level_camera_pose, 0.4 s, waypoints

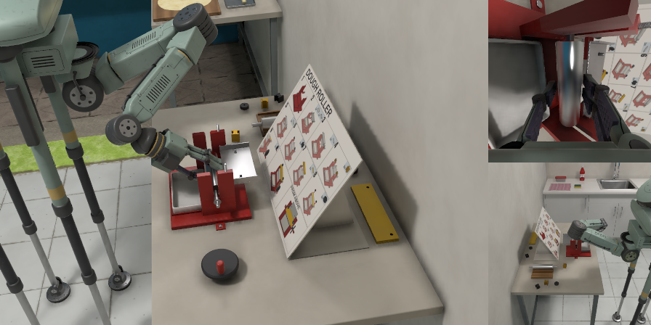R -133 812 998, 76 64 11, 64 -76 9, 46. Base. Camera 889, -3 62 78, 100 5 0
R467703499576564511564424509046 B500500500

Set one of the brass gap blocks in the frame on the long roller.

R457689503571569510567428521041
